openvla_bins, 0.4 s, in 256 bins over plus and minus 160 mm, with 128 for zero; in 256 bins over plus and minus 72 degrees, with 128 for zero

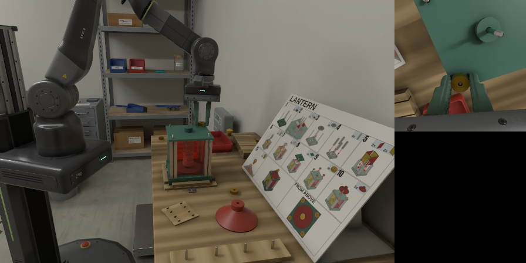R 15 -32 830, -3 95 32, -100 -6 7, 24. Base. Camera 406, 3 -95 -32

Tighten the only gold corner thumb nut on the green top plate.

128 128 128 125 209 156 0 128 128 128
